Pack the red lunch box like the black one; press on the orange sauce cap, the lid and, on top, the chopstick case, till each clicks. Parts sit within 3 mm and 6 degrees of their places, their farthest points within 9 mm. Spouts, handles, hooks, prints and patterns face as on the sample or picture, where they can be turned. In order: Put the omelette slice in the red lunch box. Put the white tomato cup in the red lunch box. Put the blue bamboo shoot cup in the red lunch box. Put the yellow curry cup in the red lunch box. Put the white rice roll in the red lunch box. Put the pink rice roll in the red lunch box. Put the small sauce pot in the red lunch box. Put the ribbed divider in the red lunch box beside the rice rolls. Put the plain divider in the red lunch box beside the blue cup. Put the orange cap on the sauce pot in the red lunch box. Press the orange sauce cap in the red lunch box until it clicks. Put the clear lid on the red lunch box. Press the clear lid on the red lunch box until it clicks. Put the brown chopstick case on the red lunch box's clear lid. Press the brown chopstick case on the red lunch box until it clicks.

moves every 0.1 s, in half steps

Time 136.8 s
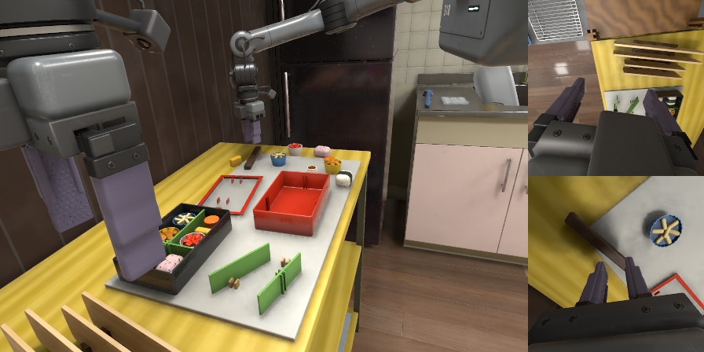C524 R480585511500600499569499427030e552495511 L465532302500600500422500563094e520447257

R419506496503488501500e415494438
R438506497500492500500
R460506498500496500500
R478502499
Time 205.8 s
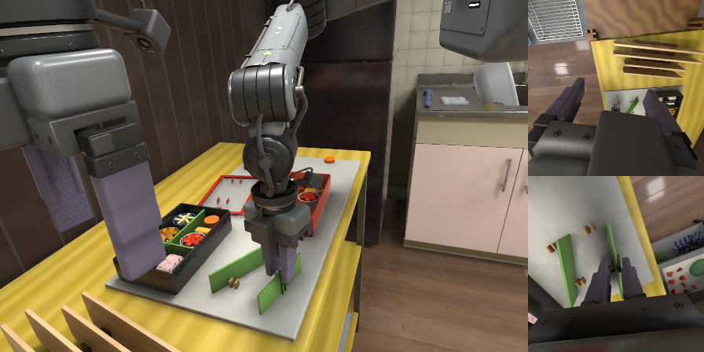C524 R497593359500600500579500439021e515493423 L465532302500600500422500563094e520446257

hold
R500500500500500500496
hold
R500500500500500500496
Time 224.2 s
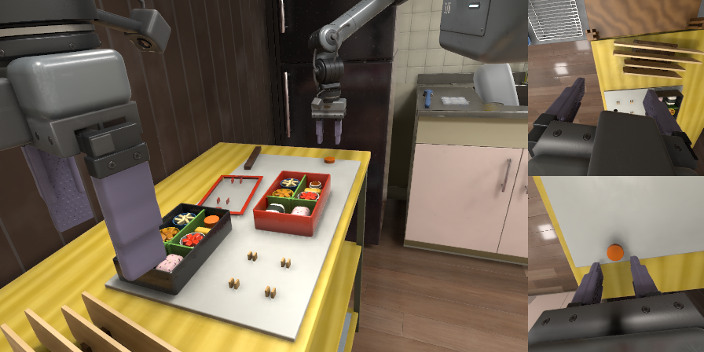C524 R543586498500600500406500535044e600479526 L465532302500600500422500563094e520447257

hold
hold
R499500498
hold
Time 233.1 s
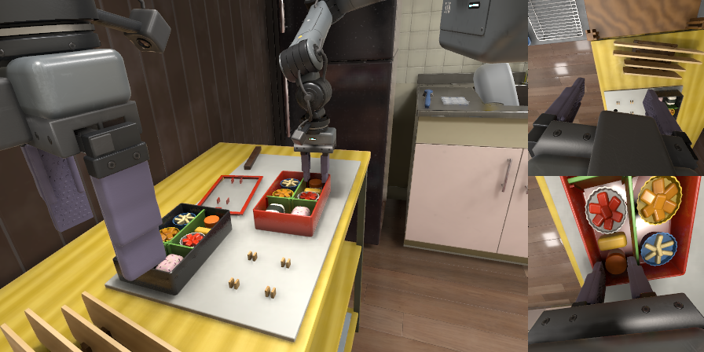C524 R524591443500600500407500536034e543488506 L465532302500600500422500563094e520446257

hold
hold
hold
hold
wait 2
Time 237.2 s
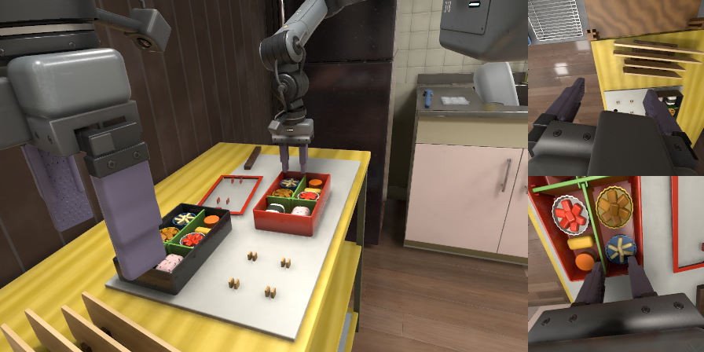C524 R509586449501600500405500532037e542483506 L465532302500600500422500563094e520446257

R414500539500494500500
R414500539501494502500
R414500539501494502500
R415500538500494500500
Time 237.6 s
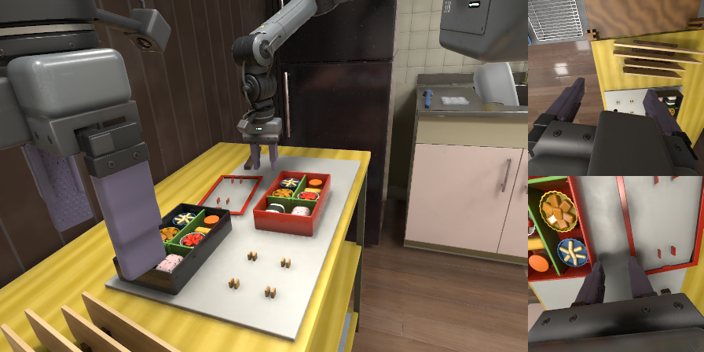C524 R493586457500600500404500529037e537481502 L465532302500600500422500563094e520446257

R421500535498494501500
R430500531499494503500
R443500526501496502500
R458500520
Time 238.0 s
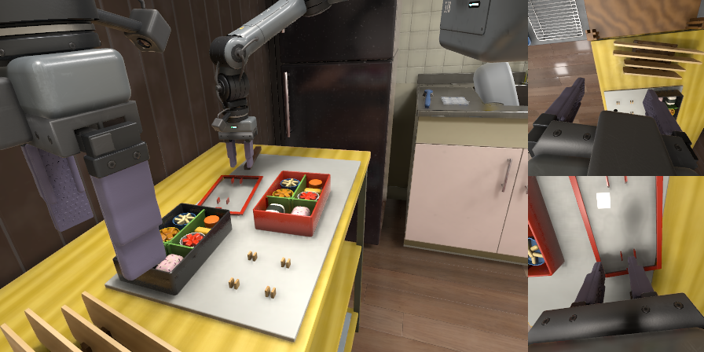C524 R475586465500600500403500524037e532481496 L465532302500600500422500563094e520446257

R474500511
R487502505
hold
hold
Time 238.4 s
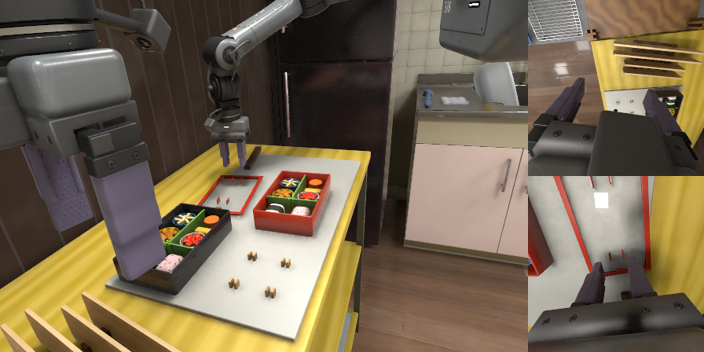C524 R471586466500600500403500524037e530482494 L465532302500600500422500563094e520446257

hold
R501520502500498500500
R499540503
R501552502
R498550501
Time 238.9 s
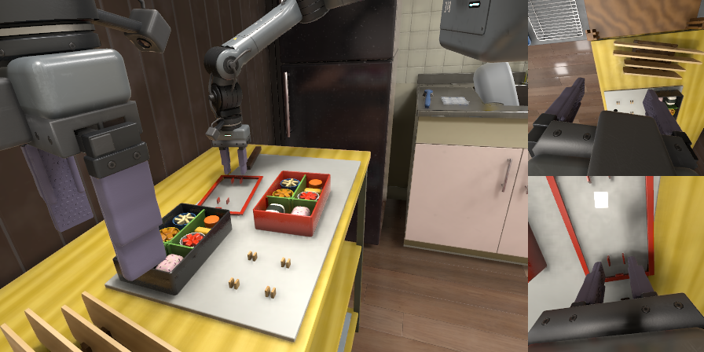C524 R471593467500600500403500523037e529486492 L465532302500600500422500563094e520446257

R501538502
R500522500
R500510500
hold
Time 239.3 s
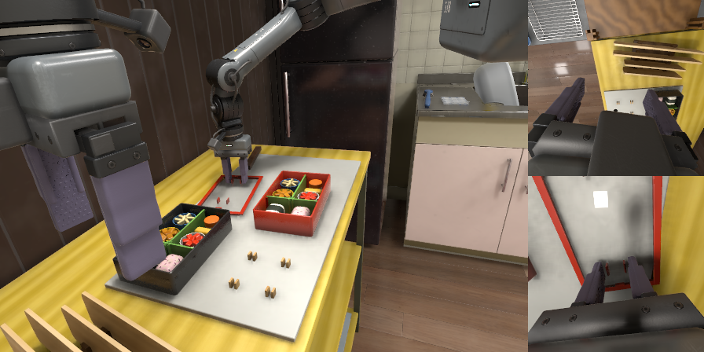C524 R471599467500600500403500523037e529489490 L465532302500600500422500563094e520446257

R500500500
hold
R500500500500500500497
hold
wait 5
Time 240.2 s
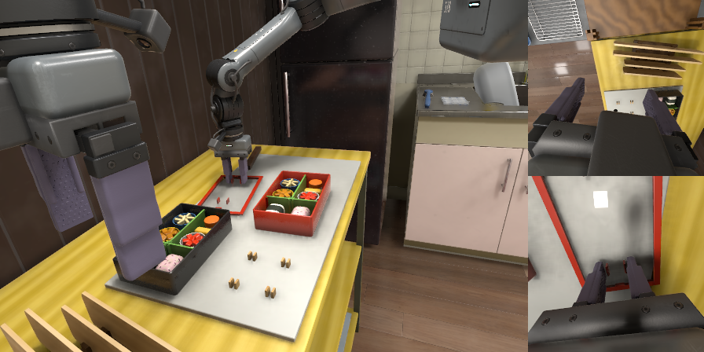C524 R471599467500600500403500523034e529489490 L465532302500600500422500563094e520446257

R500500500500500500497
hold
R500500500500500500497
hold
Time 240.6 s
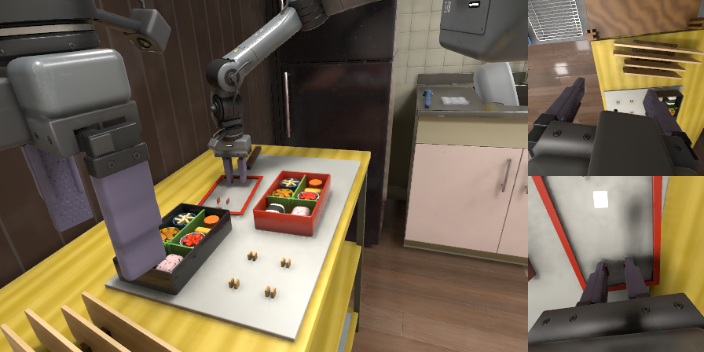C524 R471599467500600500403500523028e529489490 L465532302500600500422500563094e520446257

R500500500500500500497
hold
R500500500500500500497
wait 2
R500482500
R500464500
R498448501
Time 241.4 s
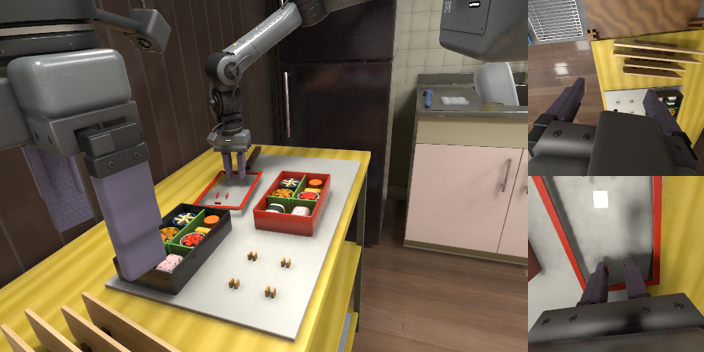C524 R471594467500600500403500523028e529487492 L465532302500600500422500563094e520446257

R500442500
R503440498
R512442493
R536444479499504498500
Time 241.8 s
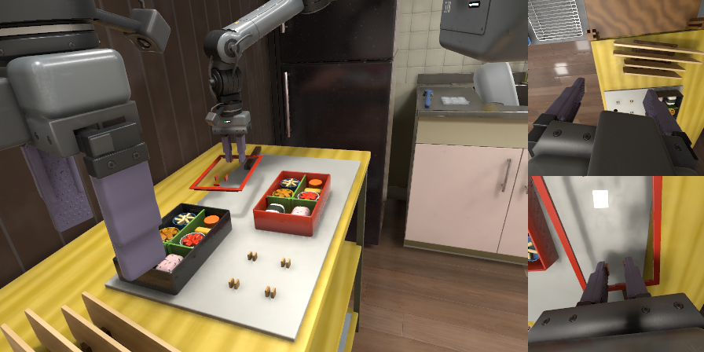C524 R473581465500600500403500524028e531480495 L465532302500600500422500563094e520446257

R562450464499506498500
R581470453500508500500e531480533
R592492447500508500500
R594502443499508498500
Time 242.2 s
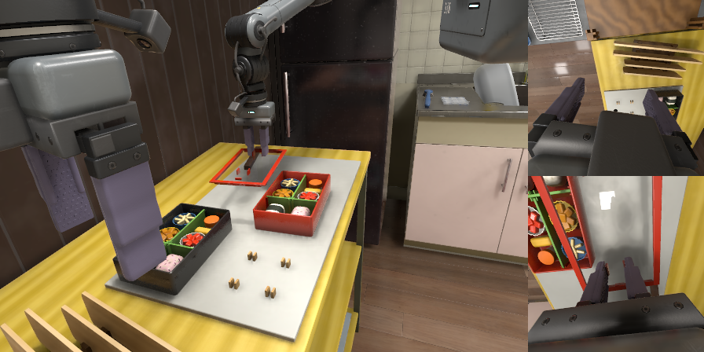C524 R489575456499600500404499528028e537476502 L465532302500600500422500563094e520447257

R593506446499508498500
R586506450500506500500
R579504452500506500500
R561504462499504498500
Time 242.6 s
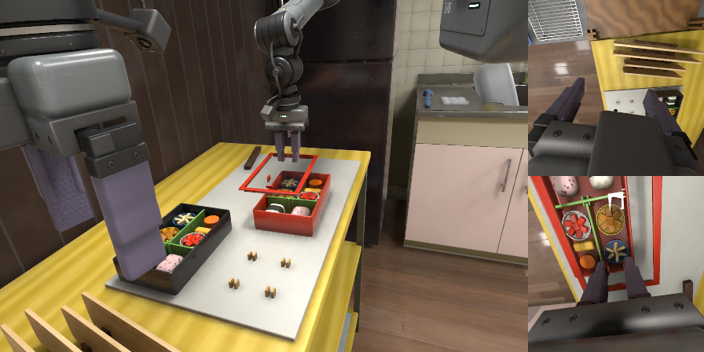C524 R510577444500600501406499534028e539479504 L465532302500600500422500563094e520447257

R547504473499502498500
R528502484
R514500492
hold
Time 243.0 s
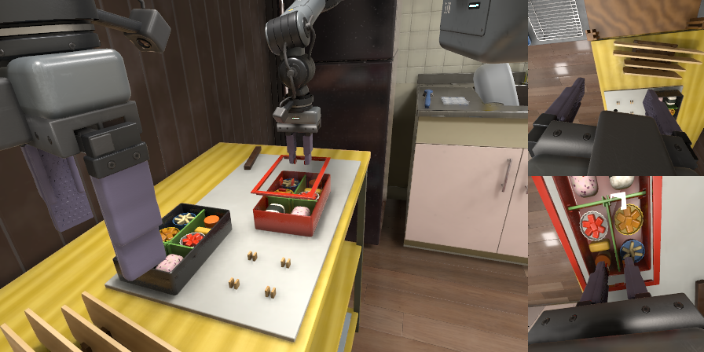C524 R515577441500600500406500535028e539480504 L465532302500600500422500563094e520447257

R500500500
hold
hold
R501516497497502499500
R500534496495502499500e502516499
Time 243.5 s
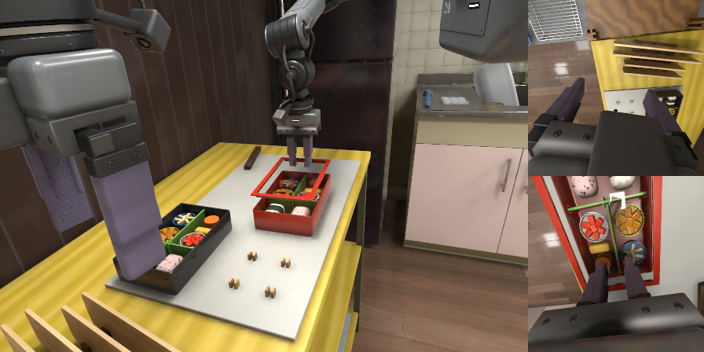C524 R515580441501600499406501535028e539481504 L465532302500600500422500563094e520447257

R501536497494502497500
R501528497494500497500
R502522499
R500512500
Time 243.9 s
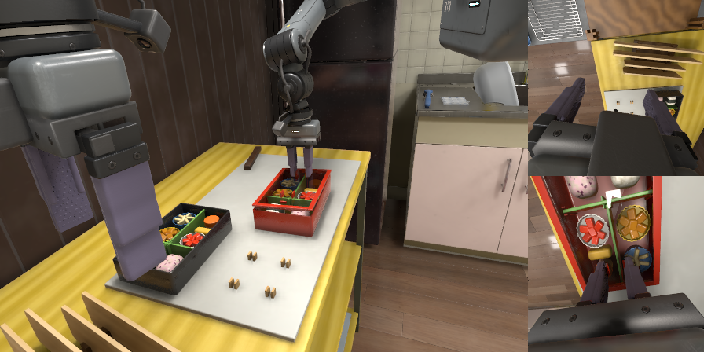C524 R515586440503600496407504535028e540484504 L465532302500600500422500563094e520446257

R498506504
R495502507500500500500
R497502506503500501500
R498502501505500501500
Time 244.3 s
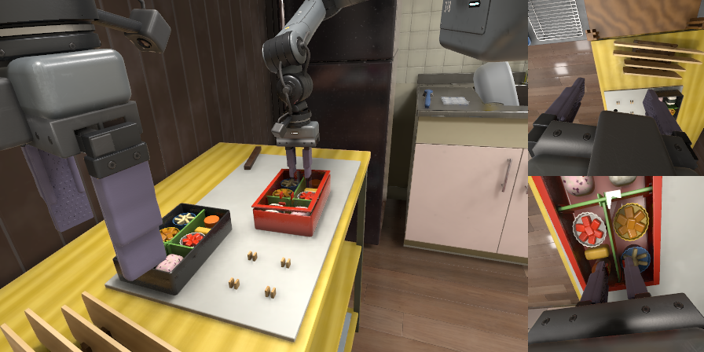C524 R515586441502600497406503535028e540485504 L465532302500600500422500563094e520446257

R500504500505500504500
R500504500503500505500
hold
hold
R500502500500500500503
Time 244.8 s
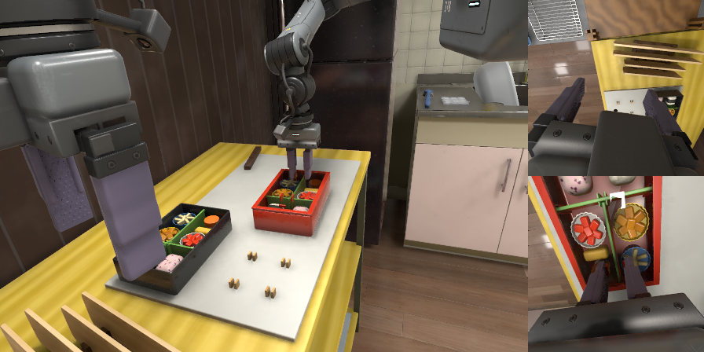C524 R515587441500600499406500535028e539485503 L465532302500600500422500563094e520446257

hold
hold
hold
hold
hold
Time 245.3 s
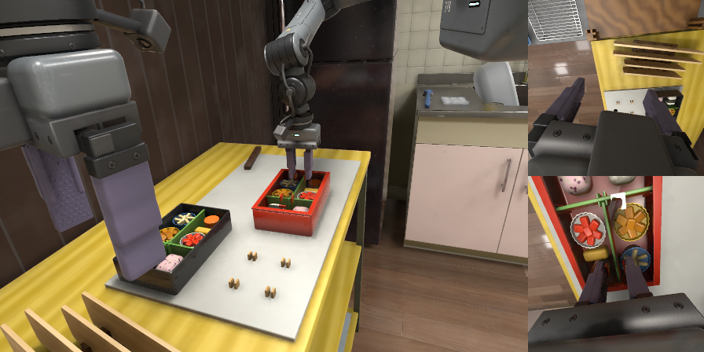C524 R515587441500600499406500535031e539485503 L465532302500600500422500563094e520446257

hold
R496496489
R491494473
R483496454
R478500443
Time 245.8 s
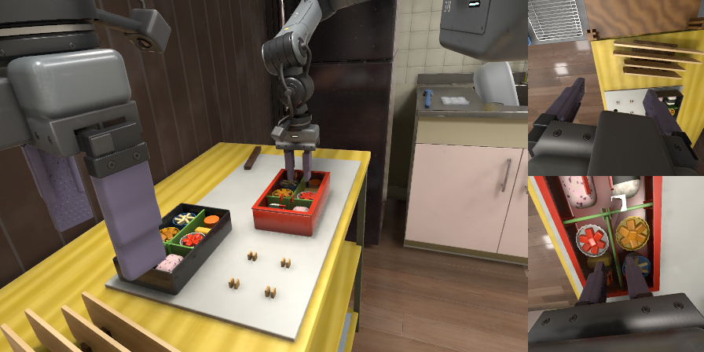C524 R513586436500600499406500535031e535486499 L465532302500600500422500563094e520446257

R482504448
R488506463
R494506482
R497506495
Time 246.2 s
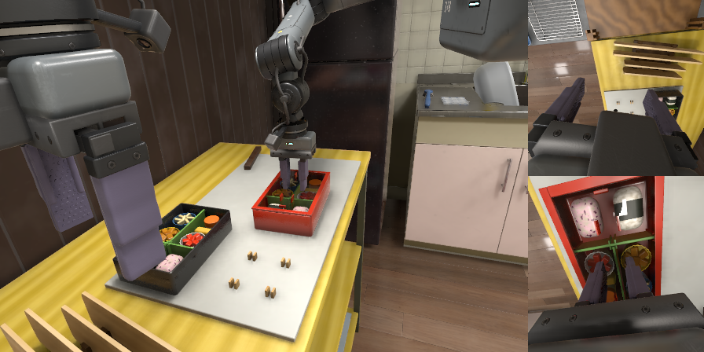C524 R510588427500600499406500535031e529488491 L465532302500600500422500563094e520446257

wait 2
R500508500
R500514500
R501518502
R501522502500500500500
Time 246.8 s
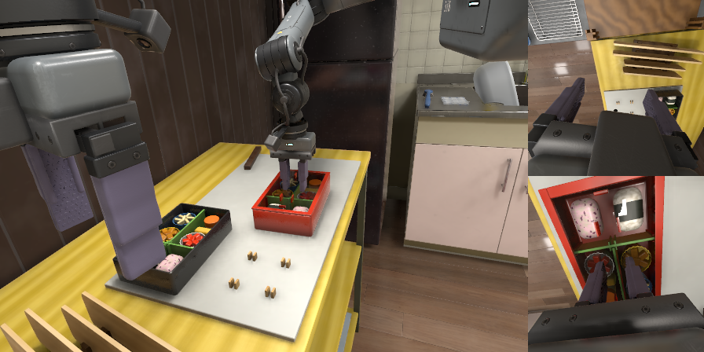C524 R510588427500600500406500535031e529488491 L465532302500600500422500563094e520446257

hold
R501522502
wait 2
R501528502
R501532502
R501534502
R499536503
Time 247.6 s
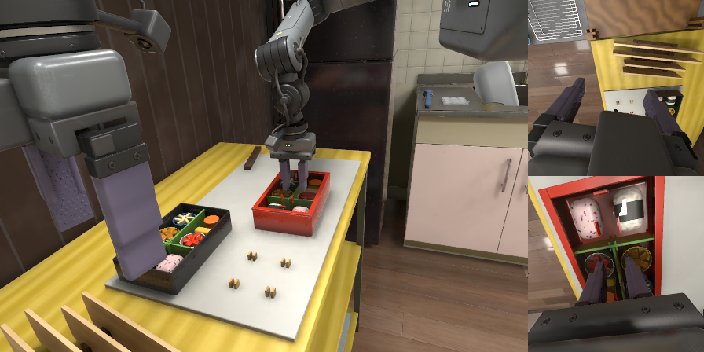C524 R510588427500600500406500535031e529488491 L465532302500600500422500563094e520446257

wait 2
R501520502
R501504502
R499482503
R498460504e500468507
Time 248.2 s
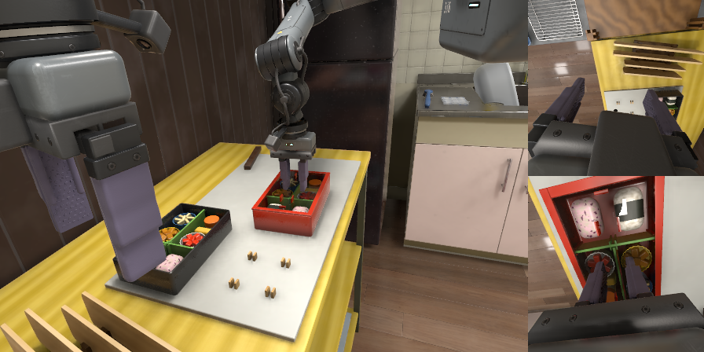C524 R510587427500600500406500535031e529488491 L465532301500600500422500563094e520446257

R493454516
R490462534
R481478559500498500500
R472492583502496499500
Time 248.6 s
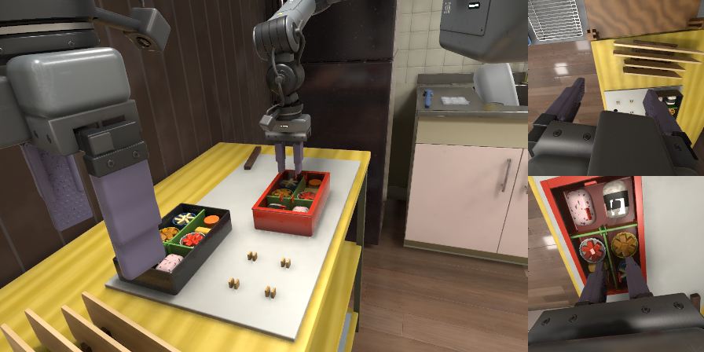C524 R508579432500600500406500535031e533481497 L465532302500600500422500563094e520446257

R468502597502494499500
R465508599500494500500
R466512601500494500500
R466512601500492500500
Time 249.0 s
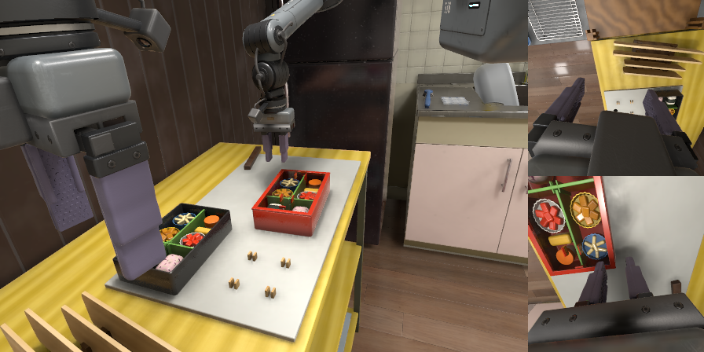C524 R500580456500600500405500531031e542479507 L465532302500600500422500563094e520446257

R466512601500492500500
R465512599501494502500
R465510599501494502500e514492513
R465510599500494500500
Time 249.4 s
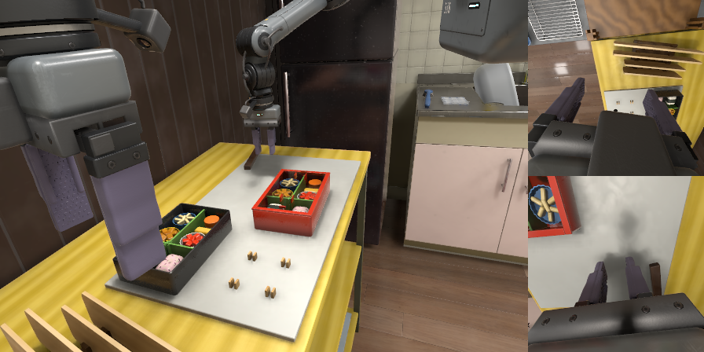C524 R492582478500600500403500525031e548478511 L465532302500600500422500563094e520447257

R467510598500494500500
R467512598500494500500
R470512592500494500500
R473510581501494502500
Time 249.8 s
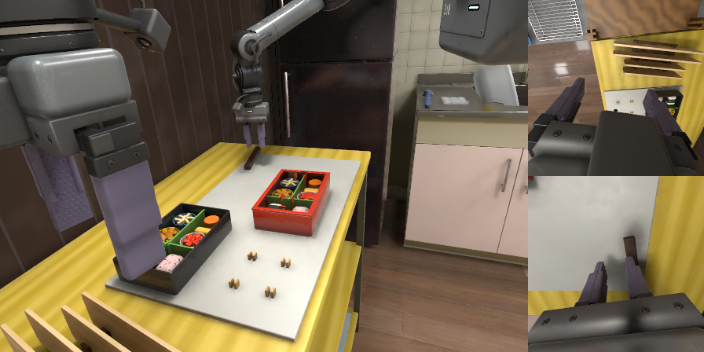C524 R485585500501600500402501521031e548479511 L465532302500600500422500563094e520447257

R477506564
R484506548
R489504529
R495502515500498500500
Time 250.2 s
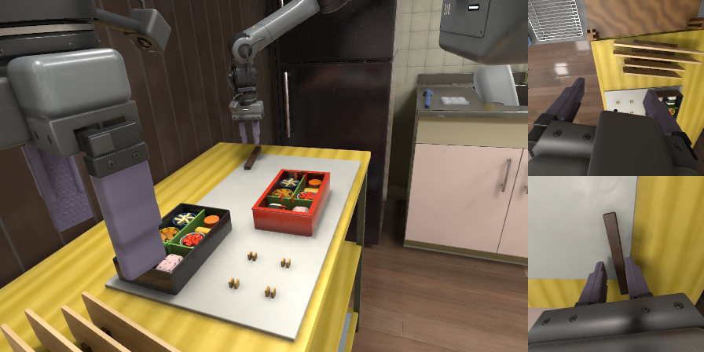C524 R481586511500600500402500519031e546480509 L465532302500600500422500563094e520447257

hold
hold
hold
R501514506
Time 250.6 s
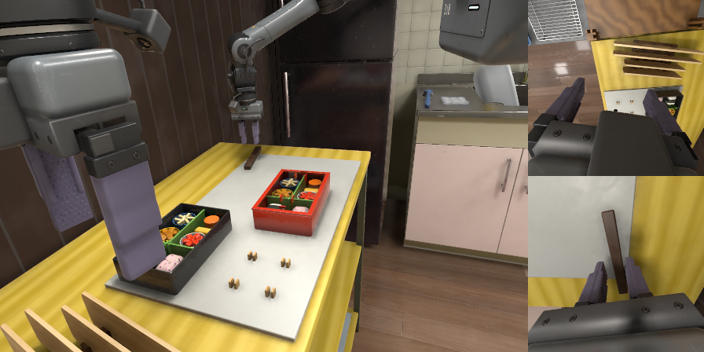C524 R481586512500600500402500519031e545480509 L465532302500600500422500563094e520447257

R504528511
R506544515
R505552516
R502548511
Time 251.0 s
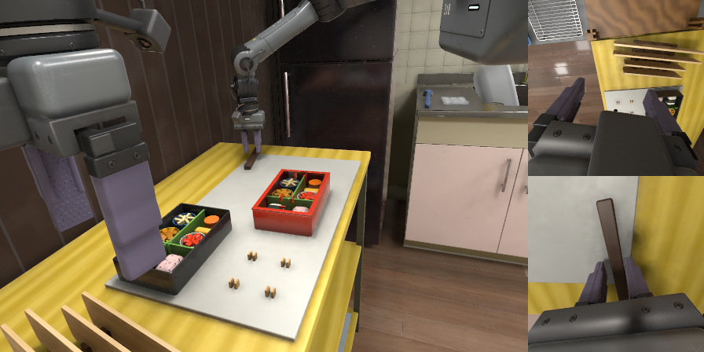C524 R482596515500600500402500519031e544485508 L465532302500600500422500563094e520447257

R500540504
R501528502
R500516500
R500506500
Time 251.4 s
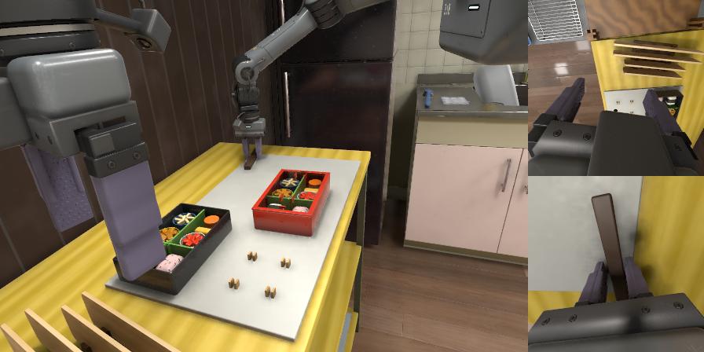C524 R482601515500600500402500519031e543489506 L465532302500600500422500563094e520447257

hold
R500500500500502500500
hold
R500500500
R501500502500500500497
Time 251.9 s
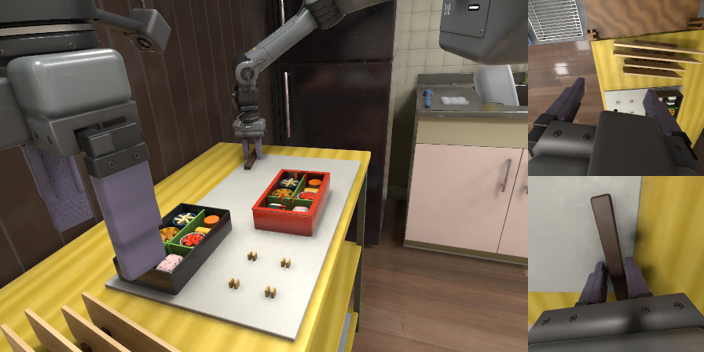C524 R482601515500600500402500519031e543489506 L465532302500600500422500563094e520447257

hold
R500500500
hold
R500500500500500500497
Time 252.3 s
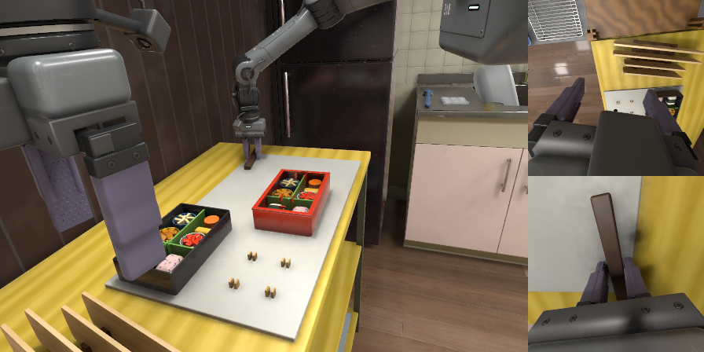C524 R482601515500600500402500519028e543489506 L465532302500600500422500563094e520447257

hold
R500500500500500500497
hold
R500500500500500500497
hold
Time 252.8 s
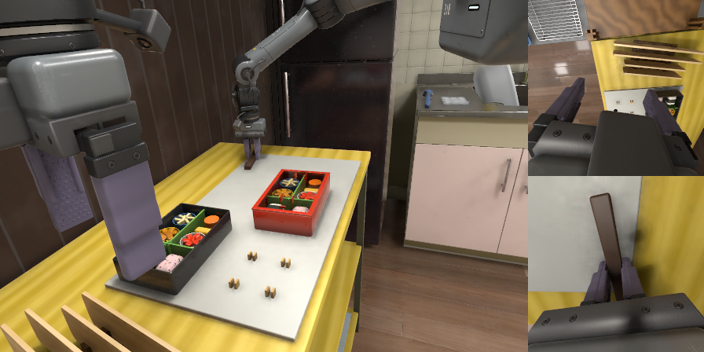C524 R482601515500600500402500519021e543489506 L465532302500600500422500563094e520447257

R500500500500500500497
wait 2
R500486500
R500470500
R498454501
R500448500
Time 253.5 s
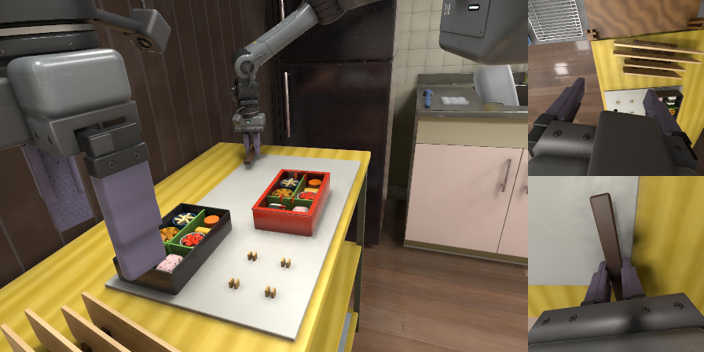C524 R482595515500600500402500519021e544486508 L465532302500600500422500563094e520447257

R500448500
R501450497
R502452492
R505454481
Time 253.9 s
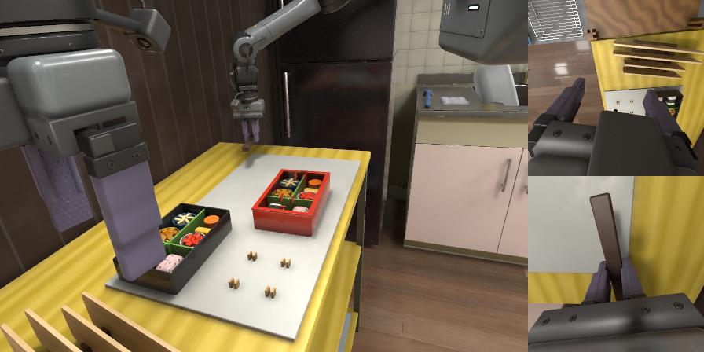C524 R482584514500600500402500519021e547479510 L465532302500600500422500563094e520447257

R513460455500502500500
R522468430500504500500
R528482412499504498500
R529494407499504498500e504490502
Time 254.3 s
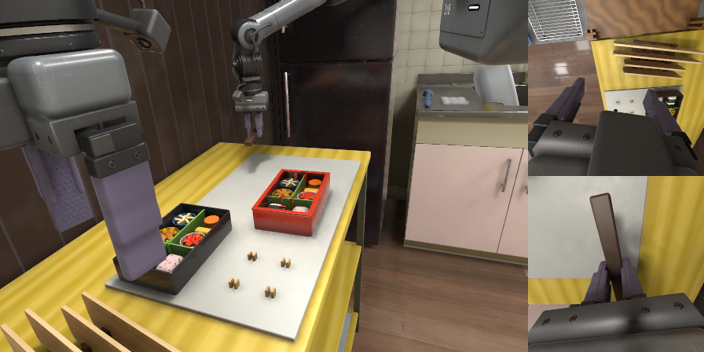C524 R486577501500600500402500521021e551475513 L465532302500600500422500563094e520447257

R530502404500506500500
R530502404500506500500
R531504406500506500500
R529504407500506500500
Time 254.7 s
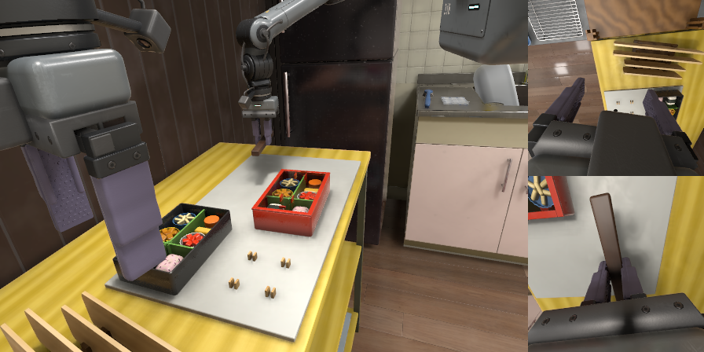C524 R493577480499600500403499526021e550475512 L465532302500600500422500563094e520447257

R528504405499506498500
R528502405499506498500
R530504404500506500500
R531504406500506500500
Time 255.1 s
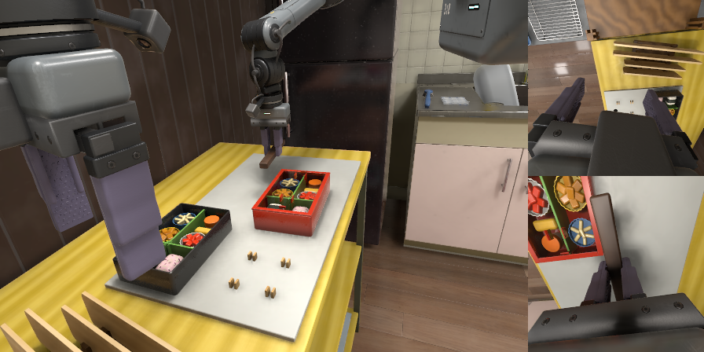C524 R499578459500600500405500530021e544478508 L465532302500600500422500563094e520447257

R531502406
R529504407499504498500e455506459
R526504413498506501500
R524502421
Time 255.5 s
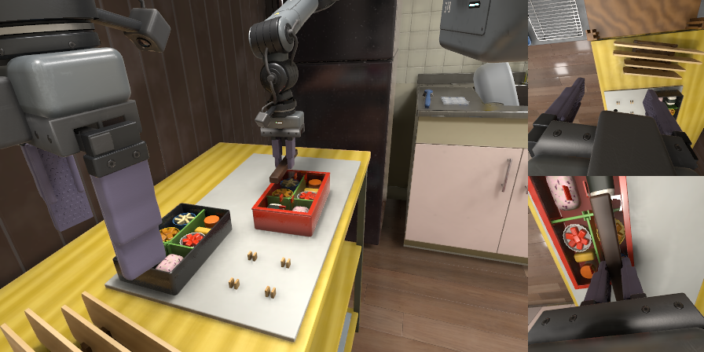C524 R506579439500600500406500534021e534480499 L464532302500600500422500563094e520446257

R521502437499502498500
R514500453
R507500473
R505502488500500500500
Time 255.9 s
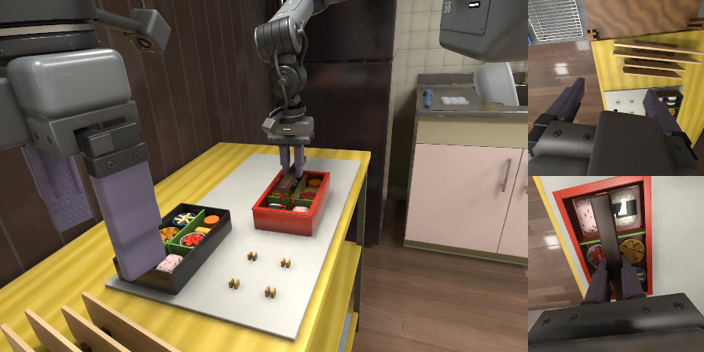C524 R509579428500600500406500535021e529482492 L465532302500600500422500563094e520446257

R502500496
hold
hold
hold
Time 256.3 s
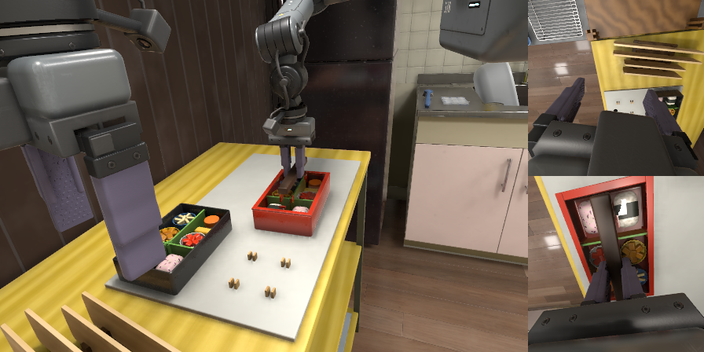C524 R510579427500600500406500535021e529482492 L465532302500600500422500563094e520446257

R499508498496502489500
R501516497490502476500
R501518497488502472500
R499518498490500476500
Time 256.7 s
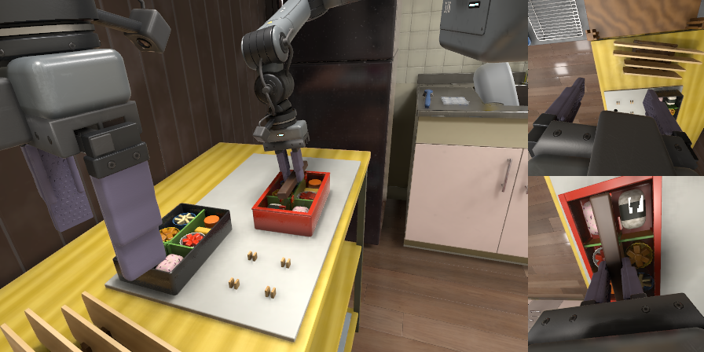C524 R510582427514599494408516536021e528485491 L465532302500600500422500563094e520446257

R499514498494500485500
R500510500
R498506501501500502500
R495502503501500506500
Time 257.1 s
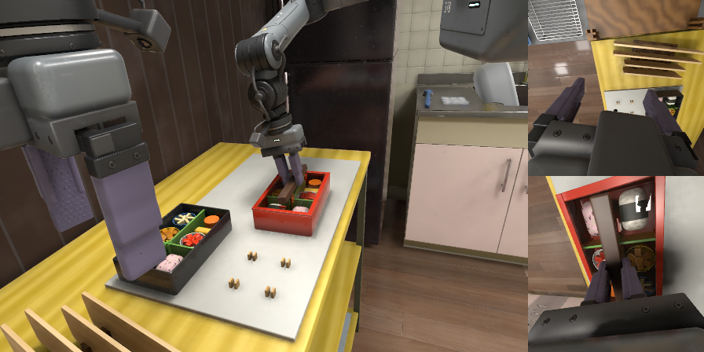C524 R509585427521598492409522535021e528486490 L465532302500600500422500563094e520446257

R497502502505500516500
R501506502508500525500
R502506499506500526500
R500506500504500523500
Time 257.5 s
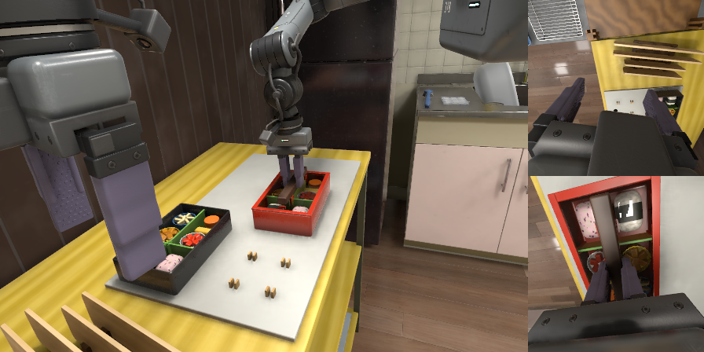C524 R509586427503600496407504536021e529486492 L465532302500600500422500563094e520446257

R502504503504500514500
R502502503
R501504502503500498500
R500506500505500497500
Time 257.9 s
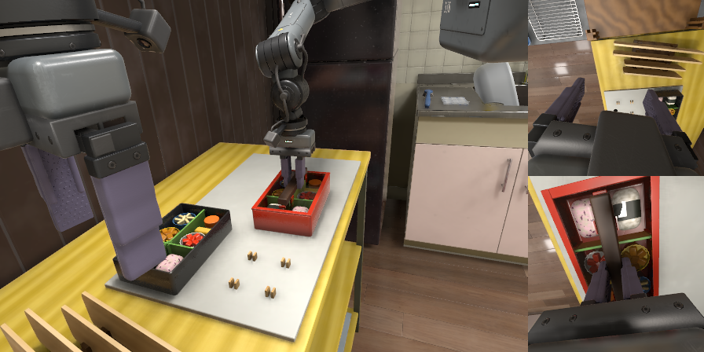C524 R509586428499600498407500536021e530487492 L465532302500600500422500563094e520446257

hold
R501502502
hold
hold
R500500500502500499503
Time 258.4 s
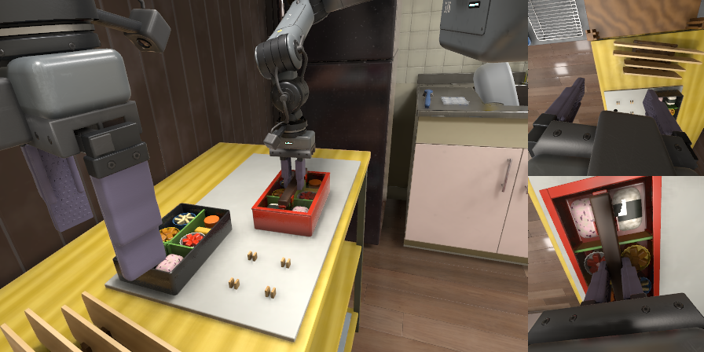C524 R509587427500600500407500536021e529487491 L465532302500600500422500563094e520446257

hold
hold
hold
hold
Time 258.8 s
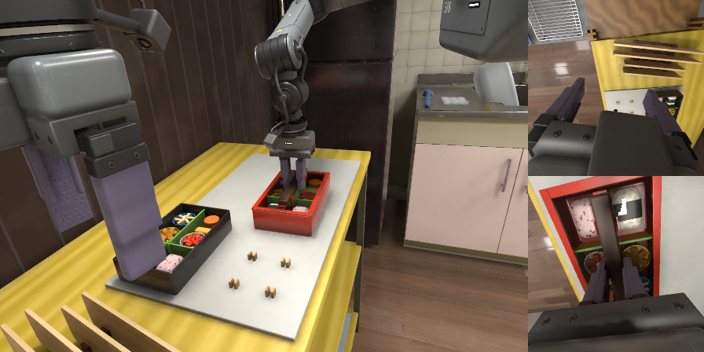C524 R509587427500600500407500536024e529487491 L465532302500600500422500563094e520446257

hold
hold
R500484500
R500470500
R500478500
